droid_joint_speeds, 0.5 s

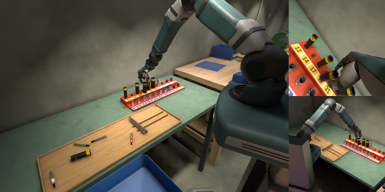R joints 27 50 94 -3 -15, 629 -284 113, -4 -15 -99, 97 -26 0, 23, tips 15 20 124, 15 73 126, 7 43 74. Torso joints 758. Base. Camera 147 557 554, 44 -75 -49, -87 -49 -3

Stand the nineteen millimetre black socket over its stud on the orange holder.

[0.00, 0.00, 0.00, 0.00, 0.00, 0.89, 0.000, 0.016, 0.000, 0.000, -0.022, 0.000, 0.000, 0.000, 0.000, 0.000, 0.000, 0.000, 0.000]
